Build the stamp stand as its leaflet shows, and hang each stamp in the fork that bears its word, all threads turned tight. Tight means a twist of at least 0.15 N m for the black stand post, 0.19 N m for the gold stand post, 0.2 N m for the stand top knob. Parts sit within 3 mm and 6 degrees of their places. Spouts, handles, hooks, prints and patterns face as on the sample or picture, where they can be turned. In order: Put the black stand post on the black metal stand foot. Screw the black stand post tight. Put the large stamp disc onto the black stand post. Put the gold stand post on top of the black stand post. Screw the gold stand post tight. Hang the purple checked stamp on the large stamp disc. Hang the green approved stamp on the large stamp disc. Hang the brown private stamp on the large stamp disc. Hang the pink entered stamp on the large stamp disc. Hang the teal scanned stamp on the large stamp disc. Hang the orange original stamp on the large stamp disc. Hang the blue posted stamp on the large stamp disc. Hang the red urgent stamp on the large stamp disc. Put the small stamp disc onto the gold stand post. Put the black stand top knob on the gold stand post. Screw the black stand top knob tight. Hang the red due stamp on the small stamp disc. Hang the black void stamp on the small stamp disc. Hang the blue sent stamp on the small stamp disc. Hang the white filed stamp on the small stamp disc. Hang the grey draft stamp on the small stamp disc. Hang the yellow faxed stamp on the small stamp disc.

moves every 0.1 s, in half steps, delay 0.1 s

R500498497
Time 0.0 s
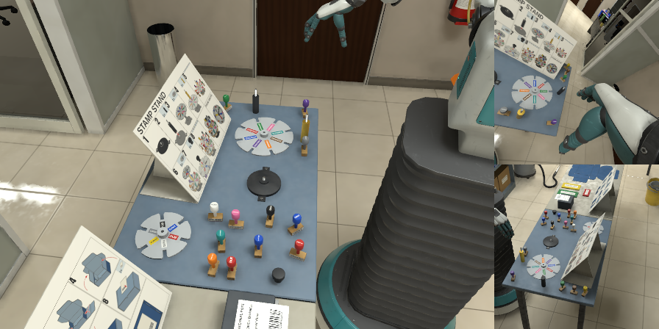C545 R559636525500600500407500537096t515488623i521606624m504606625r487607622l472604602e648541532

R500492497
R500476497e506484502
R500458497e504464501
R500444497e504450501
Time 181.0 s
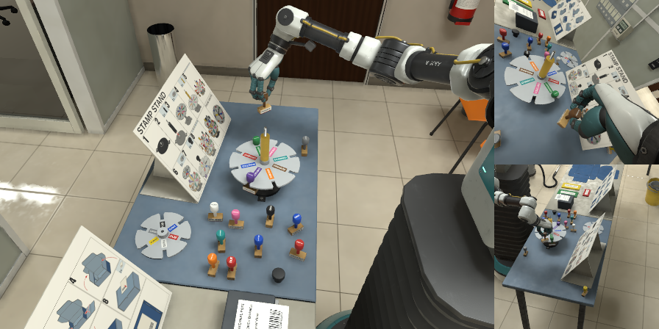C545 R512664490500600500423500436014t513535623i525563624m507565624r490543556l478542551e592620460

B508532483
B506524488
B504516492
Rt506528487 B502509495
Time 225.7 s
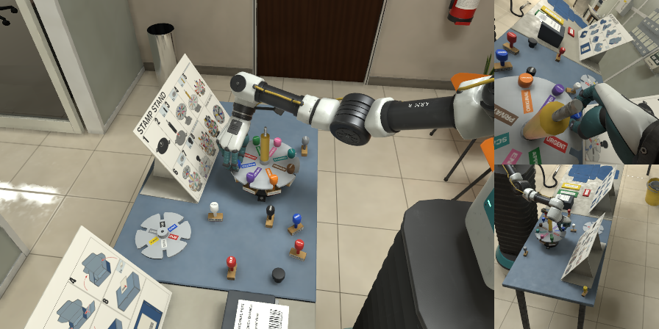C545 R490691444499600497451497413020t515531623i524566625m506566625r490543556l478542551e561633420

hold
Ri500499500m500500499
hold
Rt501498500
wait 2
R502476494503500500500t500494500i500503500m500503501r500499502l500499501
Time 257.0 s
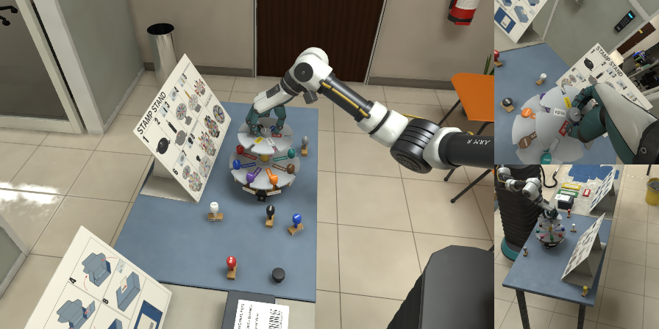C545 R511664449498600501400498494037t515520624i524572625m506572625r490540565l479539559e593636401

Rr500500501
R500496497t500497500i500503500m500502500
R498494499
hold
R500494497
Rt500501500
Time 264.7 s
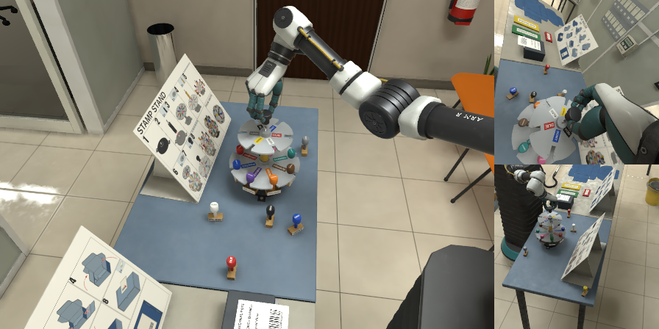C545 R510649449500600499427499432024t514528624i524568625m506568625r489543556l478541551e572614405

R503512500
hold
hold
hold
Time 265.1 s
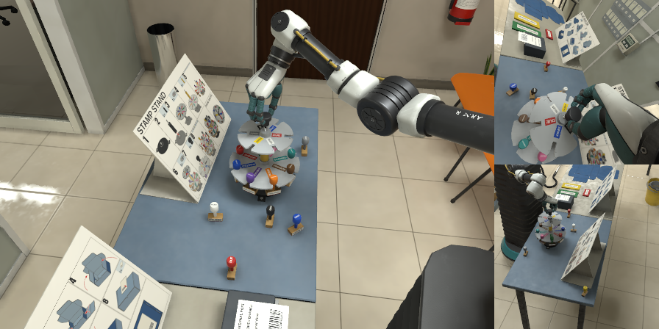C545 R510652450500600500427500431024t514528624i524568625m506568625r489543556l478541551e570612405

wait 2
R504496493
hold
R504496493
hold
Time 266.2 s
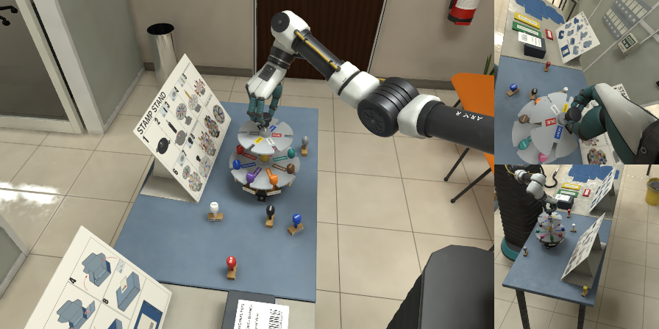C545 R510652450500600500427500431024t514528624i524568625m506568625r489543556l478541551e571612404

R503508497
R501506496
R504508495
R504508495
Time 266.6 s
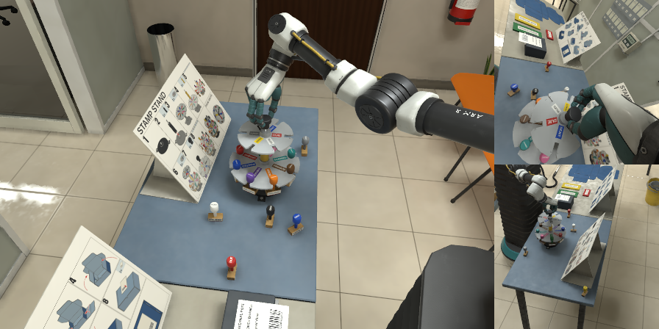C545 R510654450501600498427500431024t514528624i524568625m506568625r489543556l478541551e569610404

R504508495
R502504494
hold
hold
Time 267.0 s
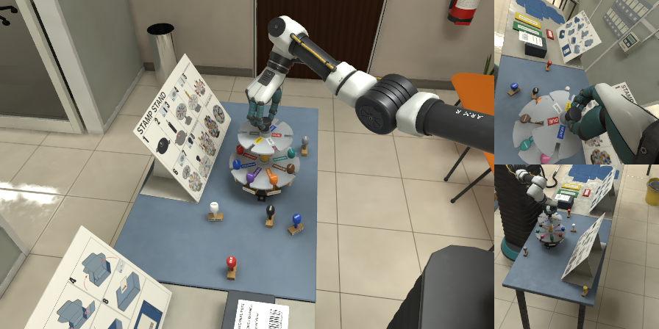C545 R510656450501600498427500431024t514528624i524568625m506568625r489543556l478541551e569610404

R503500497501516498500t503526490i497485495m500488495
R504500495501534498500t502522492i497487496m500490496
R505500494501552498500t502519494i498489497m500491497
R504500495500566500500t502518494m500492497
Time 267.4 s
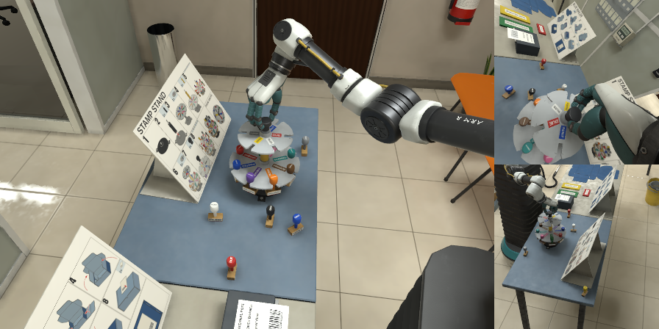C545 R510656450501600499418501443025t514527624i523568625m506568625r489543556l478541551e573616404

R504500495500578500500
R504500495499590502500t502520494m500491497
R504500493500600500500t503526492i498486496m500488496
R502500494500606500500t504529490i498484495m500486495
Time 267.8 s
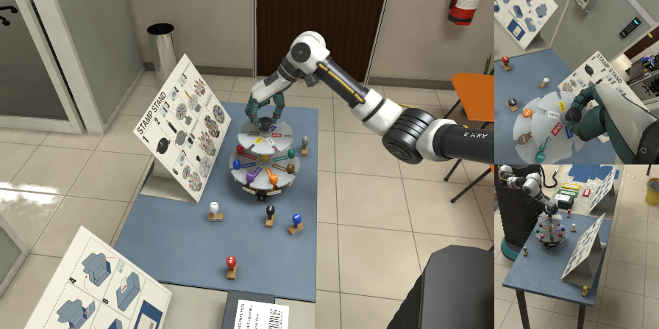C545 R510656450500600498400500494025t514527624i524568625m506568625r489543556l478541551e587631403

R502500494500608500500t504529489
R500500494500608500500t505528490m499486495
R500500494500608500500t505527490i497485495m499487495
R500500494500608500500t505526491i497486496m499487496
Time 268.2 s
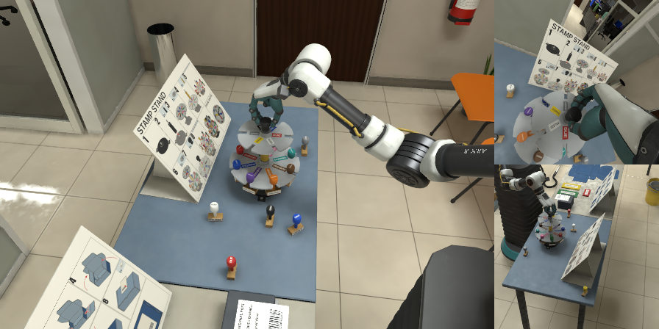C545 R510656449499600498421500561025t513528624i525568625m507568625r489543556l478541551e590642395

R501500496500610500500t504524492i497487496m499488496
R501500496498608499500m499489496
R500500497500608497500t504523492
R500500497500608497500t504522493i498488497m500490497
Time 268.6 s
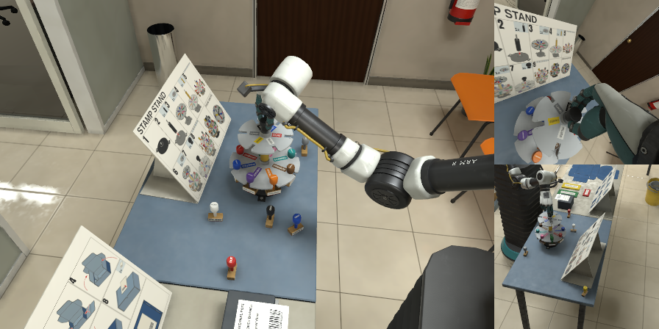C545 R510656449497600499483501598025t514527624i523568625m506567625r489543556l478541551e575644383

R501500496501606498500
R501500496501604498500t504524492i498487496
R500500497501598498500
R500500497500582500500t503523493
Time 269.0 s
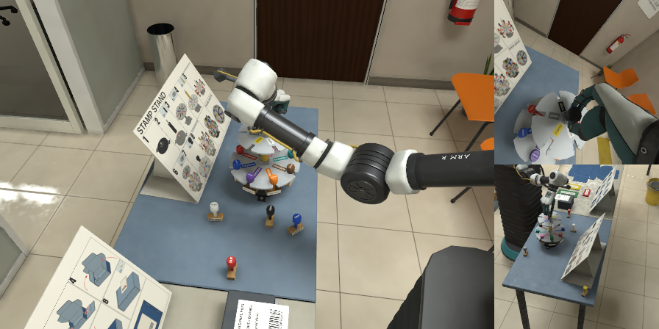C545 R510656449498600501551500586025t514527624i523568625m506567625r489543556l478541551e559634379

R503500497500556500500t502516496i499491498m500493498
R503500497500512500500t501505499i500498499m500498499
R503500497498470499500t501499500i500502500m500501500
R503500497498434499500t501497500i500504500m500503500
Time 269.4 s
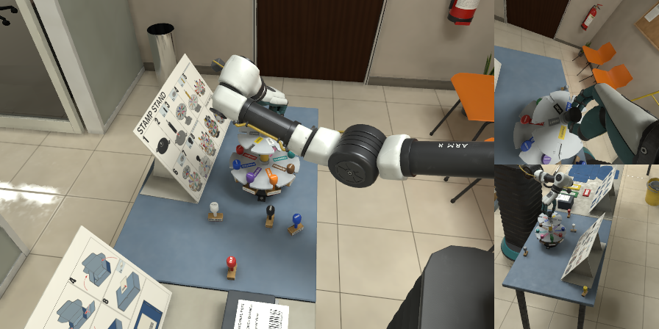C545 R510656449499600501572500570027t514526624i524568625m506568625r489543556l478541551e552623380

R503500497500410500500t500496500i500504500m500504500
R503498497501398498500m500503500
R504496495501394498500i500499500m500501500
R504494495501396498500t500498500i500499500r500499502l500499503
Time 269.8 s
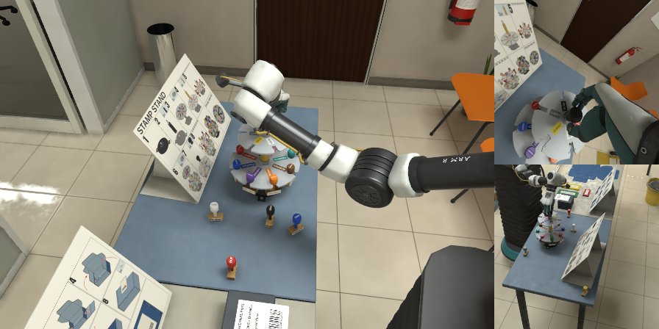C545 R510656449499600500520500598035t514522624i524573625m506572625r489543556l478541551e563637379

R504494495501394498500m500501500r500498506
R503494497500394500500i500501500r500499504l501497504
R501496498500392500500r500500502l501499504
R501496498500392500500r500500502l501500504
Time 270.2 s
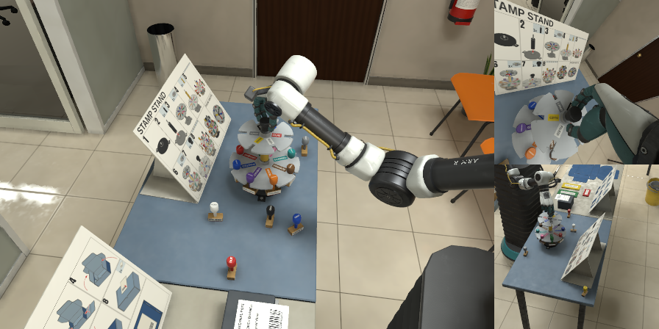C545 R510656449500600500450500586036t514521624i524572625m506573625r490541560l478539555e578645384

R501496498499394502500
R503496497499394502500r500500502
R503496497499396502500t501500500r500500502l500500501
R503496500499394502500r500500502
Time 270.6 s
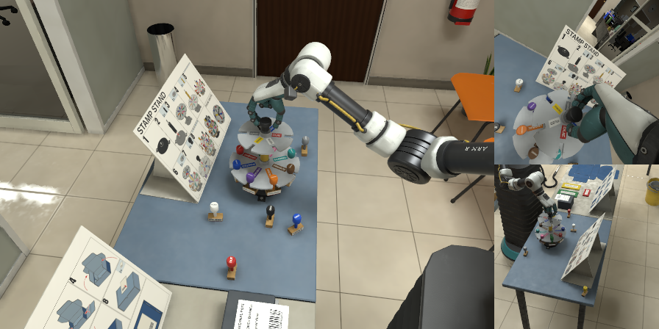C545 R511656449501600501405501530037t514521624i523572625m506573625r490541563l479540558e591640397

R502496501497396500500r500500502
R500494500499402502500l501500501
R500494500500410500500r500499501
R501496498500422500500r500499501
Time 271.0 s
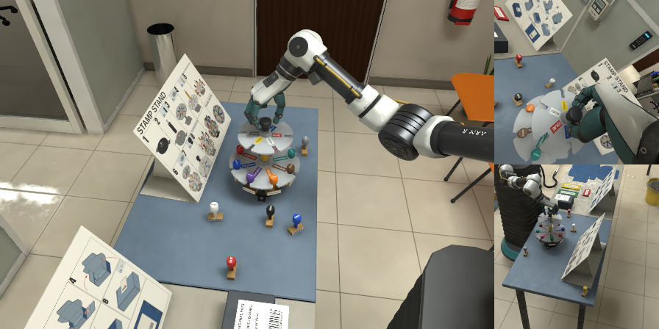C545 R511656450500600500407500463037t515521624i524572625m506573625r490541565l479539560e585629404

R501494496500438500500
R502494494502460501500
hold
hold
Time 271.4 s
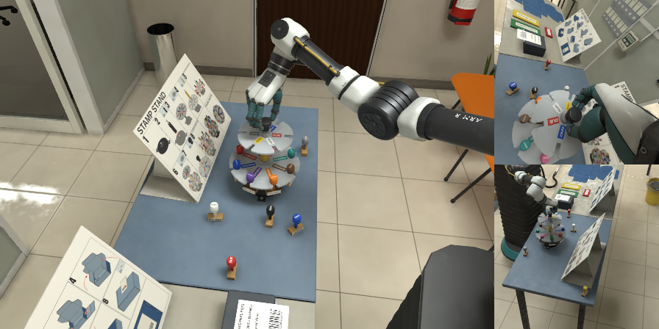C545 R510656450500600500427500431037t515521624i524573625m506573625r490540566l479539560e571614404

R504496495
hold
hold
R501494496500520500500t500505500i500497500m500496500
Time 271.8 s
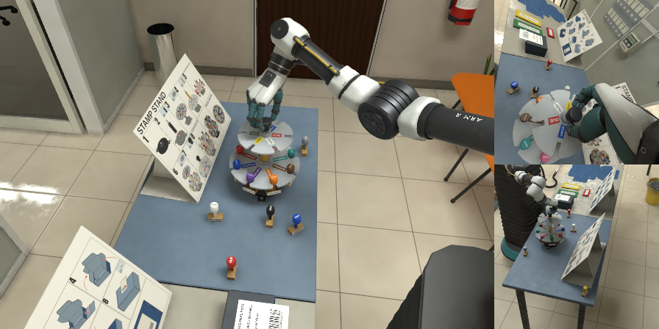C545 R510656450500600500427500431037t515521624i524573625m506573625r490540566l479539560e571614404

R501494496500542500500
R505494497500566500500i500497500m500496500
R504494495500578500500t500504500i500497500m500496500
R504496493500590500500t500502500i500500501m500499500
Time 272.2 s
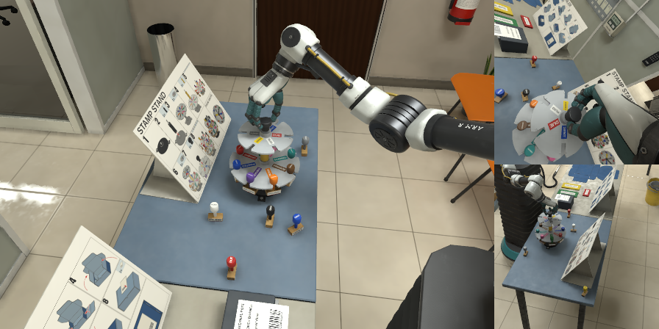C545 R510656450500600500410500457030t515525624i524570625m506570625r490540566l479539560e579623404

R502498494500600500500t501513497i499494499m500494498r500500498l500500498
R501498496499604502500t503525492i498488497m500488495r500500497
R500498494499606502500t503529488i498485495m499484493r500500497l501500497
R498496496500606500500t503527489r500500497
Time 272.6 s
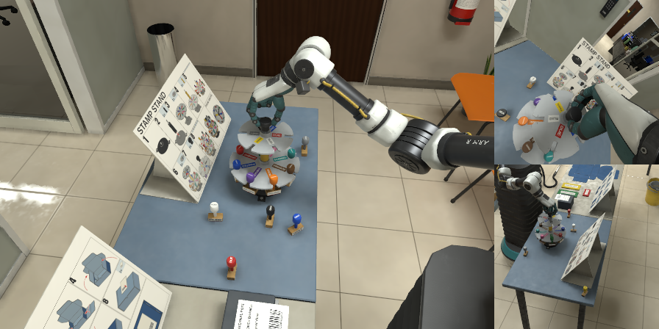C545 R511656449500600500403500523026t515529624i523569625m506570625r490540564l479539558e591636401

R500496497500606500500t503529489i498484495m499482494r500500497l501501498
R500496497500608500500m500483494r500500497l500500498
R500496497500608500500r500500497l500500498
R501496498501606498500t503528489i498485496m500484494r500501497l500500498
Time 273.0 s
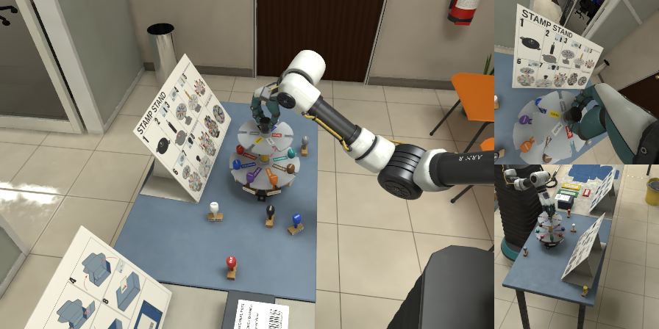C545 R510656449499600499443500582025t515529624i523568625m506569625r490540560l479540555e584644389

R501496498501606498500t503526490i499486496m500485494l500501498
R501496498500606497500t503525491m500486495r500501498l500501498
R501498498500608497500i498487496r500501498l500501498
R501498498501604498500t502524492i498488497m499487496
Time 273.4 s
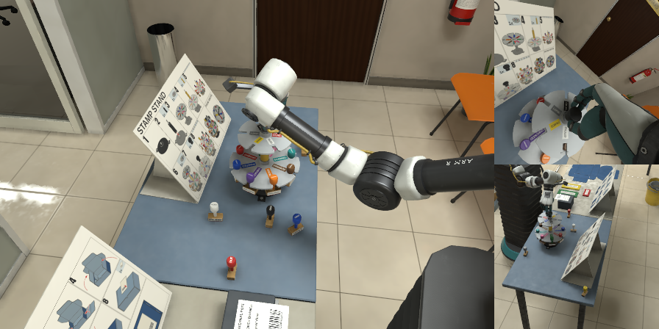C545 R510656449500600499512501599025t515528624i525568625m506569625r490541557l478541552e568641380

R501498498501602498500t502523492i498489497r500501499l500501499
R501496498500588500500r500502499
R503496497500568500500t502520493i498490497m500489496r500501500
R504496498500528500500t501509498i499495499m500495498
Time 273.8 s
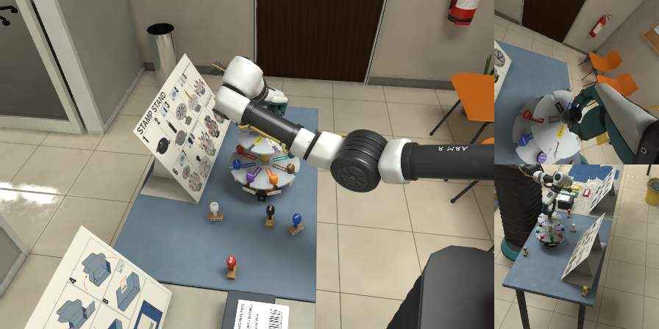C545 R510656449500600500569500572025t515528624i524568625m506568625r490543556l478542551e554626379

R504496498500484500500t500499500i500501500m500501500r500499500
R504498495502444501500t500498500i500503500m500503500r500499500
R504498495502418501500t500497500i500505500m500505500
R504498495500404500500t499497500
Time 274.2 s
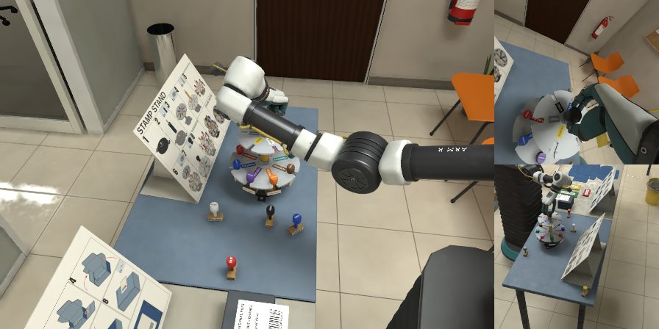C545 R510656449500600500557500582030t516525624i524571625m506571625r490542556l478542551e554627379

R503496497500398500500i500501500m500501500
R501496498502396501500t500497500i500499500r500499502l500499501
R503496497502394501500t500498500i500499500r500499504l501497503
R503494497503392500500l500499503
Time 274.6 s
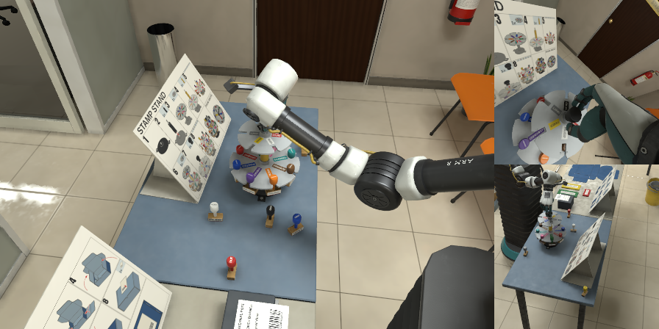C545 R510656449500600500491500600036t515522624i524572625m506573625r490541557l478541552e568641380

R503494497500392500500m501500500r500499506l501499506
R501496498500394500500
R501496498500394500500r500500504l501499504
R501496498499392502500
